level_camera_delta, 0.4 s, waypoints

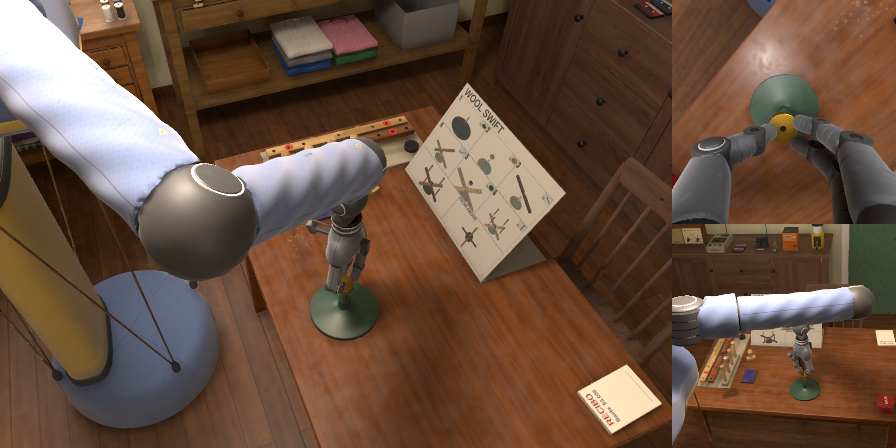R 29 1024 707, 0 100 0, 44 0 90, 19, tips 0 -21 175, 15 21 177, -15 20 177. Base. Camera 1917, 1 77 64, 100 -1 0

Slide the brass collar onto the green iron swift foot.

R502511501500500500485t500509496i500493498m500493498 B500500500
